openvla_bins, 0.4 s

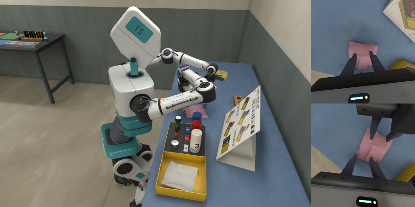R 210 -9 1437, 15 72 68, 36 60 -71, 50. L 316 7 1430, -13 85 52, 35 53 -77, 50. Base. Camera 888, -1 -82 -57

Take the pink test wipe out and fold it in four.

136 121 124 110 135 141 100 125 101 142 129 138 137 99 128 128 128
